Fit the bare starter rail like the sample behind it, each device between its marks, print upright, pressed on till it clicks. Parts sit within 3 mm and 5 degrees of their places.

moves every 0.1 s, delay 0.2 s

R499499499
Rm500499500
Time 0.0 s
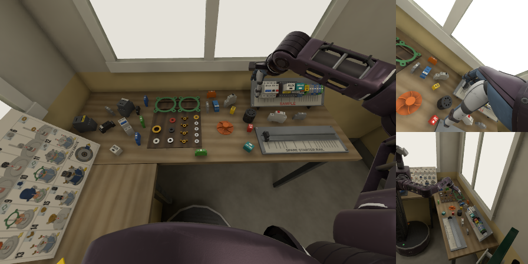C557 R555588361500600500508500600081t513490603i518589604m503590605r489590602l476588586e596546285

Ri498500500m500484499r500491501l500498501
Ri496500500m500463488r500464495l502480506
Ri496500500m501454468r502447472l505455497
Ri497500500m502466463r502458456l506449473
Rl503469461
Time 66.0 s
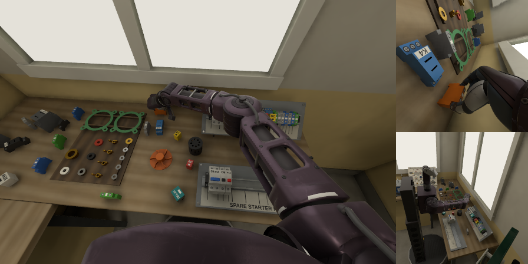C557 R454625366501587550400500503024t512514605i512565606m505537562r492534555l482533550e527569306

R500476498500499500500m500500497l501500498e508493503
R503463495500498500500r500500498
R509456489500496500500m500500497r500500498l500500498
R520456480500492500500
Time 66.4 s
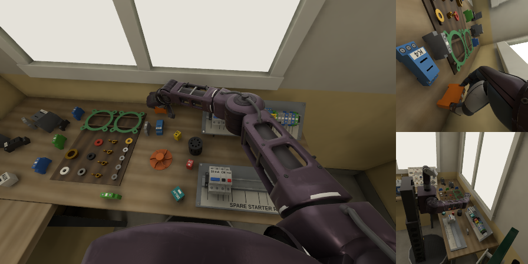C557 R454621366501587550400500502026t512512604i513563605m505537559r492533552l483533547e529567307

R529463470500487500500m500500497r500500498l500500498
R536475462500483500500
R539484459500481500500
R540492458499480500500m500501498r500501498l500501499e553497490
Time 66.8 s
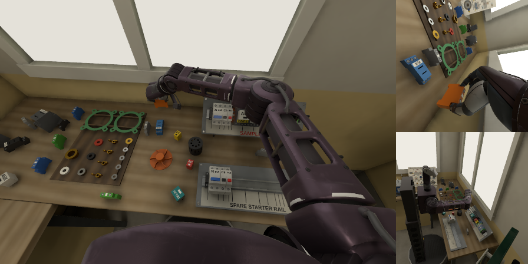C557 R461605359496587550400500492026t512512604i513563605m505537555r492533550l482533545e543559309

R538495459499480500500
R537497460499479500500
R536497461499479500500
R535497463499479500500
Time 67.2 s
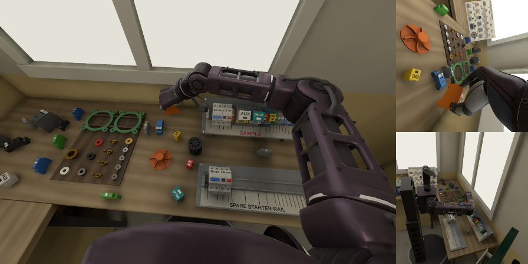C557 R475600343483586548406500467026t512512604i513563605m505537553r492534548l482534544e564558306

R533497464499479499500r499501499l500501499
R534497464499478499500
R533497464499479500500
R533498464499479500500e527502480
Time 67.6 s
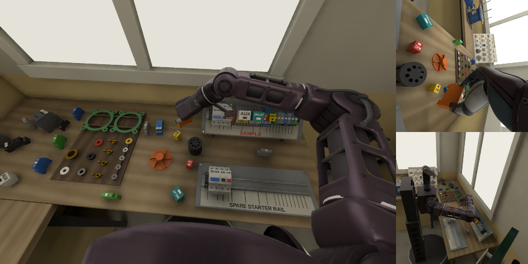C557 R489599328471586541419500442026t512512604i513563605m505538553r492534548l482534543e579560298

R533497464500479500500e525499480
R534497464500479500500e525494479
R535497463499479500500
R536496462499479500500
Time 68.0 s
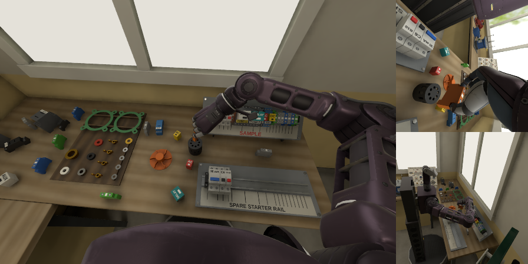C557 R503597314461586531439501421026t512512604i513563605m505538553r491535547l482535543e590561290

R536497461499479499500e523493475
R537502460499479499500e524483473
R537508460499480499500e522482472
R534520463499482500500e518487474
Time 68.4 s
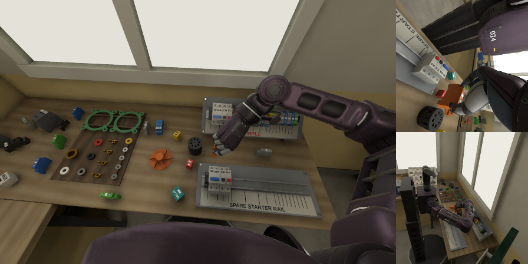C557 R517596299454586519463501407026t512512604i513563605m505538553r491535547l482535543e600559281

R528532470499484500500e512496481
R518541480499489500500e506503490
R508541490e501508498
R502532497e498509502
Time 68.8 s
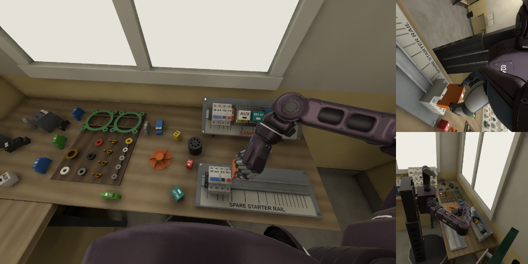C557 R530603284450587507487500401026t512512604i513563605m505538553r491535547l482535543e607554271

R500521499e498508502
R499510500e498507501
R499506500e498505501
hold
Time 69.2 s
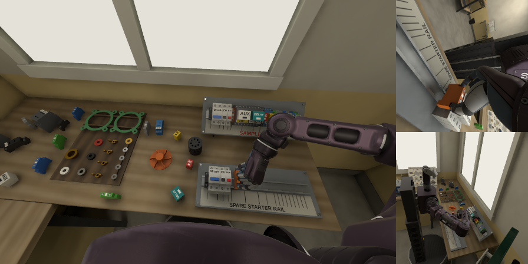C557 R533616282450587504492500400026t512512604i513563605m505538553r491535547l482535543e607557271

R499501500
hold
hold
hold
hold
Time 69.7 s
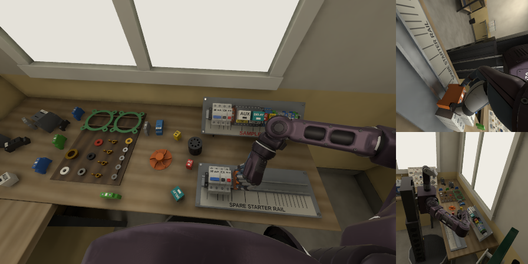C557 R533618282450587504492500400026t512512604i513563605m505538553r491535547l482535543e607559271

R498500500
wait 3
R496501499500499500500
R492503499
R490504499
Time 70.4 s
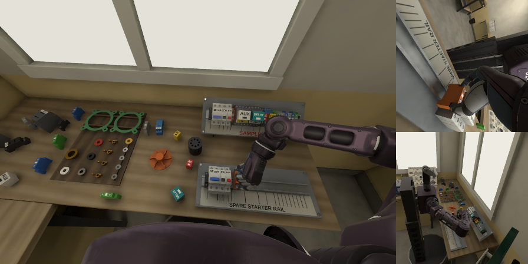C557 R532618282450587504492500400026t512512604i513563605m505538553r491535547l482535543e607559271

R491504499
R495504499
R498505499
R499507499
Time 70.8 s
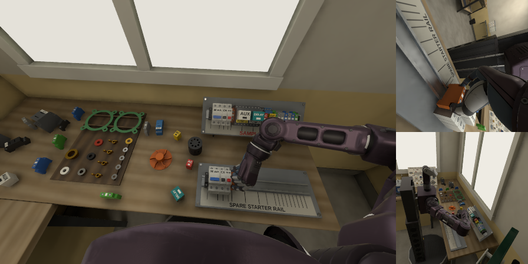C557 R529620281450587504492500400026t512512604i513563605m505538553r491535547l482535543e605560274

R499507500
R499504500500500500500
hold
hold
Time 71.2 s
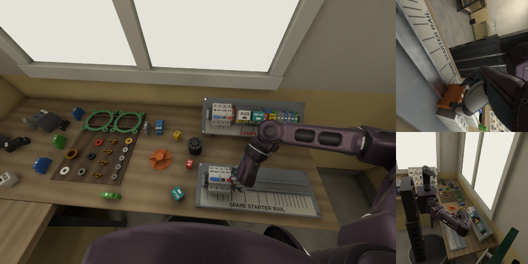C557 R529622281450587504492500400026t512512604i512563605m505538553r491535547l482535543e604561275

R498504500
R498507501
R497510501
R496511501
R495512501
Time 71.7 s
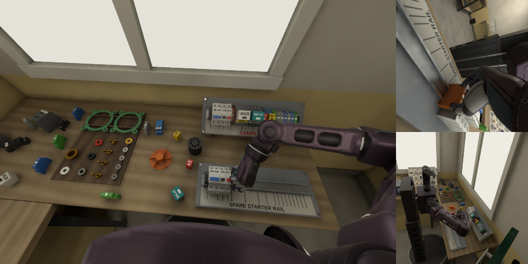C557 R529623282450586504492500400026t511512604i512564605m505538553r491535547l482535543e604562275

R495513501
R495513501
hold
R496508501
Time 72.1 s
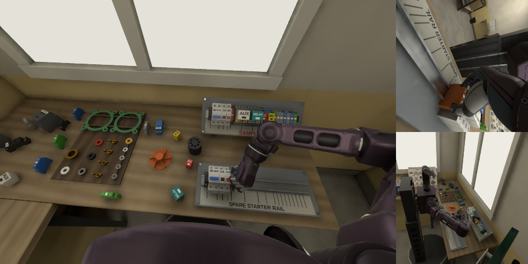C557 R529623282449586504492500400027t511511604i512563605m505538553r491535547l482535543e604562275

R497504501
R498500501
R499498501
R499496501
R499496500
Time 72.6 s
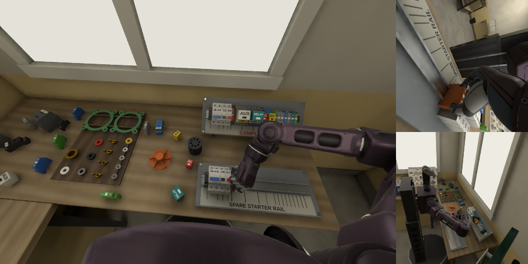C557 R529622281450586504492500400027t512511604i512563605m505538553r491535547l482535543e604562274

R500496500
hold
hold
Rt500515498i501485497r500501500
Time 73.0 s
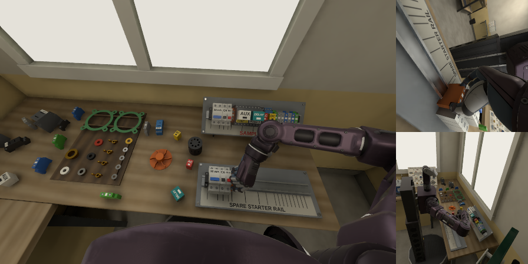C557 R529622281450587503492500400026t513512604i513564605m505538553r491535547l482535543e604562274

hold
R499499500t500507499i501492499
R499500500t500500499i501500500r500499500
Rt500498500i500502500
R499499500t500496500i500504500
R500495500t500490500i500511500m500499502r500500502l500500501e500493501
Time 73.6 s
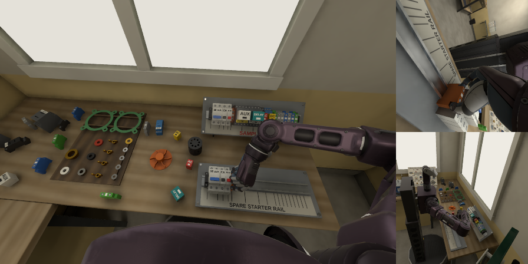C557 R529622282450587503493500400025t513512604i513562605m505538553r491535547l482535543e604562274

R501488501t500483500i500520500m500499506r500499505l501498502e502491499
R504485503500503499500m500498506r500500504l500498504
R508488506500507499500m500500505r500500502
R511492508500512499500m500500504r500500502
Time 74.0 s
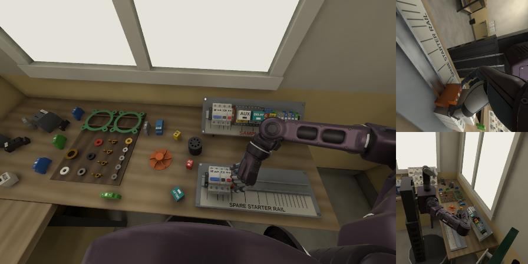C557 R530618282450587504492500400046t513499605i513579606m505536557r492534550l482534544e605559274

R513493510500516499500m500501503l501500501
R514493511500519499500r500500502l501500501
R514493511499519499500r500500502l500500501
R513494510499520499500m500500501l500500501
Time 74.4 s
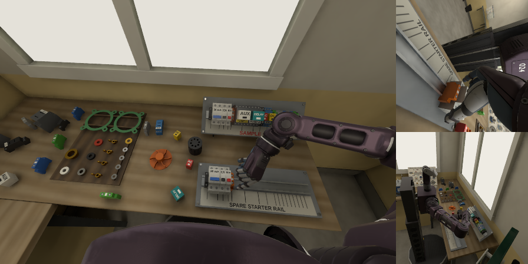C557 R534615286453587512475500403054t513494604i513584605m505536561r492534553l482533547e608557268

R513494510500520499500r500500502l500500501
R513494510500520499500l500500501
R513493510499519499500l500500501
R513493510499519499500l501500501
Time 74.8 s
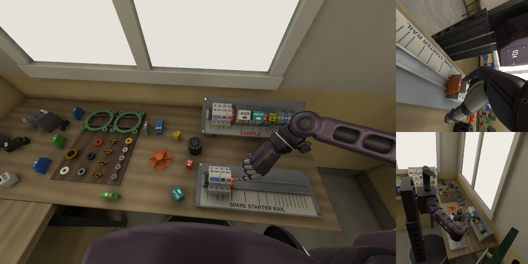C557 R540612290459588524449500414054t513494604i513584605m505537562r492534555l482533548e613556259

R513493511499518499500l501500501
R513494510500516499500
R511495509500512499500
R508496507500508499500
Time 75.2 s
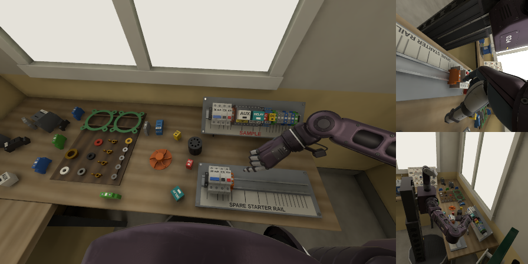C557 R546610295467589532429499430054t513494604i513584605m505537563r492534556l482533550e615554251

hold
hold
hold
B500501501
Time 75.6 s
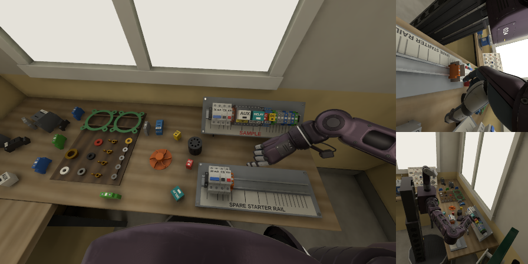C557 R549608297471589535422500437054t513494604i513584605m505537563r492534556l482533550e616554247

B499504507
B499510518
B498517531
B496524544
B495529555
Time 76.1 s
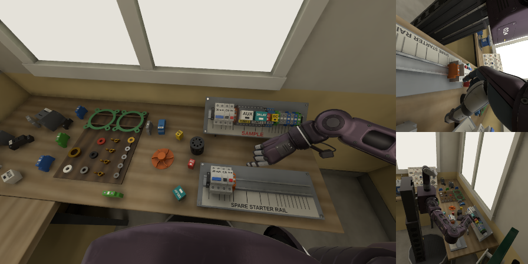C557 R549609298471589535423500437054t513494604i513584605m505537563r492534556l482533550e615554248

B494534565
B493538571
B492540575
B492541577
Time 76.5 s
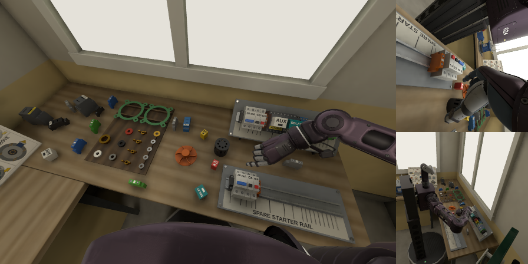C557 R549608297471589535423500437054t513494604i513584605m505537563r492534556l482533550e616554248

B492541578
B492540574
B492538570
B494533562
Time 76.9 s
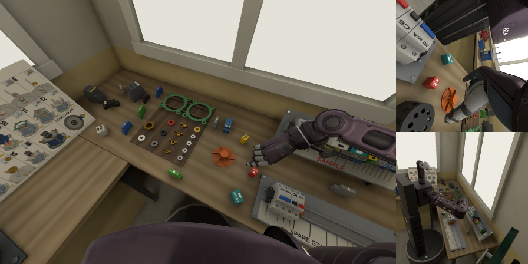C557 R549608297471589535423500437054t513494604i513584605m505537563r492534556l482533550e616554247

B495527553
B496522542
B498516530
B499509517
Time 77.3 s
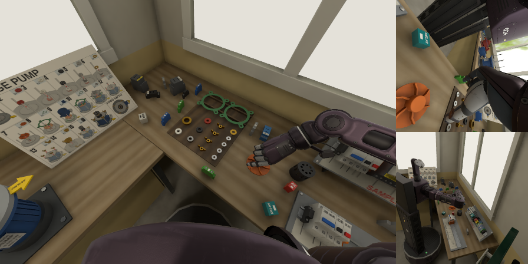C557 R550608297471589535423500437054t513494604i513584605m505537563r492534556l482533550e617554247

B500504508
B503505511
B507511522
B510517536
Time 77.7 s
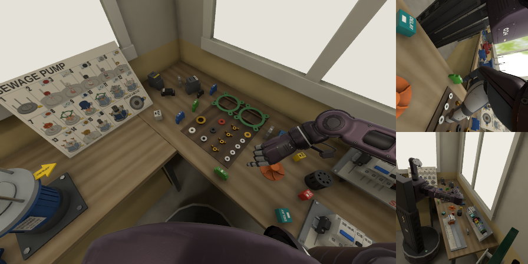C557 R550609297471589535423500437054t513494604i513584605m505537563r492534556l482533550e617554247

B512523548
B515528558
B517533567
B518536573
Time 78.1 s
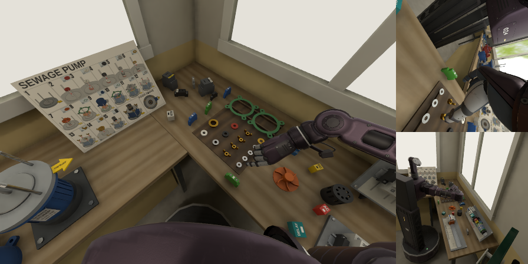C557 R549608297471589535423500437054t513494604i513584605m505537563r492534556l482533550e616554248

B519538577
B519538578
B518537576
B517535573
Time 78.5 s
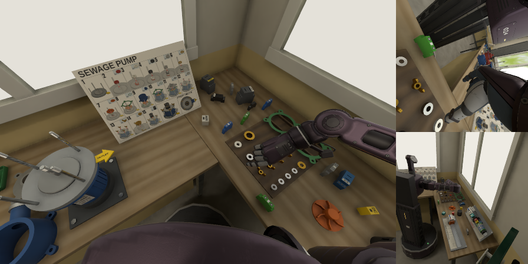C557 R549609297471589535423500437054t513494604i513584605m505537563r492534556l482533550e616554248

B516532566
B515528559
B513524549
B510518538
